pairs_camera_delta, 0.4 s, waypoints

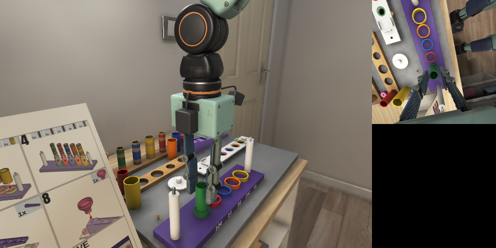R 30 123 410, 2 95 33, 75 20 -63, 35. Base. Camera 345, -1 -95 -32

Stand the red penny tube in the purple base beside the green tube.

position x=-13 y=-40 z=-8 rotation rx=-0.1 ry=-2.3 rz=-0.8 | base forward=+0 left=+0 turn_left=+0.0
